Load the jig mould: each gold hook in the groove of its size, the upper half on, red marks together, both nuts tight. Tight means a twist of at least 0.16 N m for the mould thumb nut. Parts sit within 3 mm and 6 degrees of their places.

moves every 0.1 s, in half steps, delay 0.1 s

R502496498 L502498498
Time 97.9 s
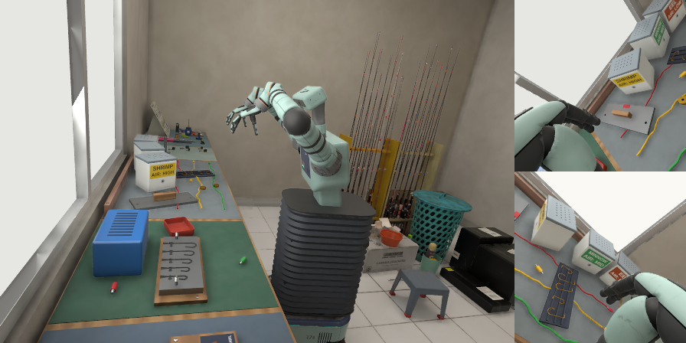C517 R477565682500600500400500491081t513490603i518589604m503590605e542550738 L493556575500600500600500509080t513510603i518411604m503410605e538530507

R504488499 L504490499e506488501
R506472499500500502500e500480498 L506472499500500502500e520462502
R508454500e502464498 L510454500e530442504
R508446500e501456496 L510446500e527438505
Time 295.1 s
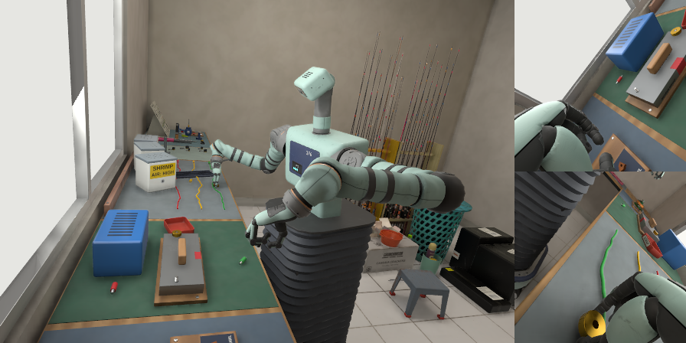C517 R461639633499600500506500400016t512519605i512558606m505536562e527609649 L516588399500600500600500506005t514474590i515448592m505463562e611548413

Rt501506498i501493498
Rt501512497i502488497m500500498
Rt501515496i502485496m500500497
Ri502486496
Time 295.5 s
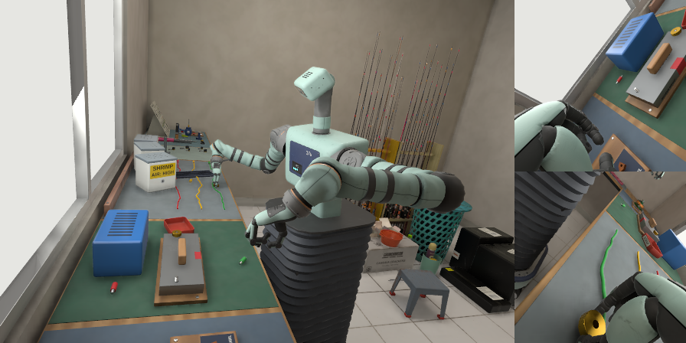C517 R461639633499600500506500400014t513520604i513556605m505536560e527609649 L516588399500600500600500506005t514474590i515448592m505463562e611548413

Rm500500497
hold
Rm500500497
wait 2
R502484502m500500498
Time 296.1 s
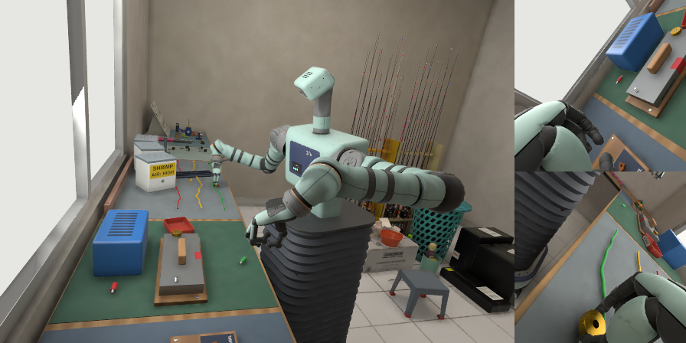C517 R461639633499600500506500400013t513521604i513556605m505536556e527609649 L516588399500600500600500506005t514474590i515448592m505463562e611548413

R502468502
R500448500
R500428496i502486496m500501498e492458529
R497408484e486448531
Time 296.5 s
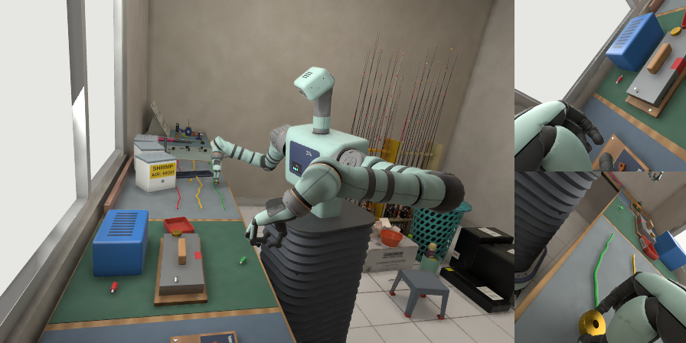C517 R461631633499600500506500400013t513521604i513556605m505536554e527602654 L516588399500600500600500506005t514474590i515448592m505463562e611548413

R493396467500498500500e475440532
R487410437500496500500e460452519
R481438410498494498500e448474502
R476464394498494500500e437492485
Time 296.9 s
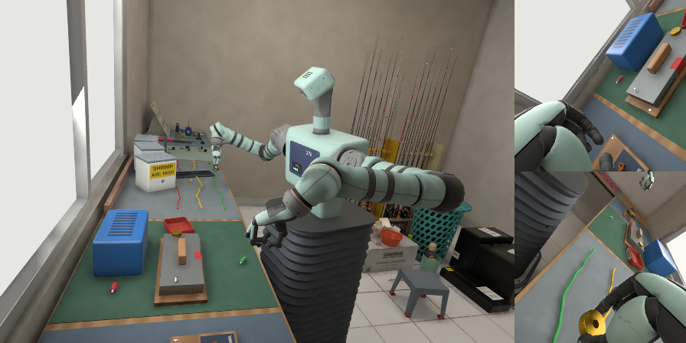C517 R458612622499600501508501400014t513521604i513556605m505537553e518592658 L516588399500600500600500506005t514474590i515448592m505463562e611548413

R475484386498494500500e432506475
R473492384498494500500e426510466
R473494384498494500500e421510458
R473492384498494502500e420510450
